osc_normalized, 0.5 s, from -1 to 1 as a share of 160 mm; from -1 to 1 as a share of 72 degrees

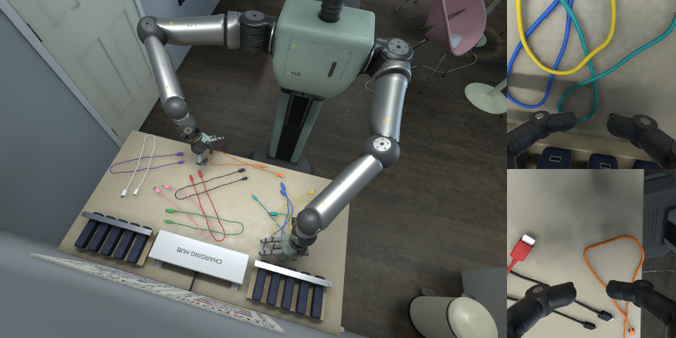R 387 -339 58, -5 25 -97, -99 12 8, 25, tips 0 -22 129, 23 101 130, 0 20 131, -23 102 129. L 688 88 29, 11 -1 -99, -11 99 -3, 25, tips 0 22 129, 23 -103 129, 0 -21 131, -23 -103 129. Base. Camera 858 -48 966, -46 -8 -89, -26 96 5

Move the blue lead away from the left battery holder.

[0.000, 0.000, 0.000, 0.000, 0.000, 0.000, 0.60, 0.000, 0.000, 0.000, 0.000, 0.000, 0.000, 0.000, 0.000, 0.000, 0.000, 0.000, 0.000, -0.001, 0.013, -0.001, 0.000, 0.000, 0.000, 0.61, 0.000, 0.000, 0.000, 0.000, 0.000, 0.000, 0.000, 0.000, 0.000, 0.000, 0.000, 0.000, 0.000, 0.000, 0.000]
